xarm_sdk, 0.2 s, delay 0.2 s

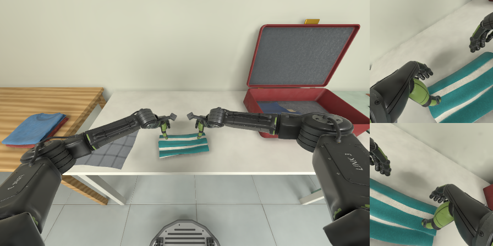R 573 -73 71, -5 20 -98, 100 0 -5, 62, tips 15 8 125, 21 85 126, 4 86 125, -13 86 122, -27 88 110. L 570 98 73, -4 -20 -98, -100 1 4, 62, tips 15 -8 125, 21 -86 126, 4 -85 126, -12 -86 122, -28 -88 109. Base. Head 0 46. Camera 104 0 625, 69 0 -72, 0 -100 0
right.set_servo_cartesian([573.1, -73.3, 71.4, -176.9, -11.5, 89.4])
right.set_gripper_position(550)
right.move_thumb(15.2, 8.1, 124.5)
right.move_index(21.4, 85.0, 125.7)
right.move_middle(3.7, 85.6, 125.2)
right.move_ring(-12.7, 86.0, 121.6)
right.move_little(-27.4, 88.1, 109.5)
left.set_servo_cartesian([569.6, 97.9, 73.4, 177.4, -11.3, -90.0])
left.set_gripper_position(552)
left.move_thumb(14.8, -8.2, 124.6)
left.move_index(20.8, -85.7, 125.9)
left.move_middle(3.7, -85.3, 125.9)
left.move_ring(-12.3, -85.9, 122.0)
left.move_little(-28.1, -88.0, 109.1)
base.move(0.0, 0.0, 0.0)
head.move(0.0, 45.9)

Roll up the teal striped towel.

right.set_servo_cartesian([577.8, -73.1, 43.8, -174.3, -11.8, 88.5])
right.set_gripper_position(562)
right.move_thumb(15.1, 8.8, 124.5)
right.move_index(21.4, 86.5, 125.7)
right.move_middle(3.7, 86.4, 125.2)
right.move_ring(-12.7, 86.8, 121.6)
right.move_little(-27.9, 88.5, 109.6)
left.set_servo_cartesian([568.3, 97.2, 45.1, 175.1, -11.3, -89.6])
left.set_gripper_position(564)
left.move_thumb(14.9, -7.3, 124.6)
left.move_index(20.7, -85.2, 125.9)
left.move_middle(3.7, -86.2, 125.9)
left.move_ring(-12.3, -86.7, 122.0)
left.move_little(-27.1, -88.6, 109.1)
head.move(0.0, 45.8)
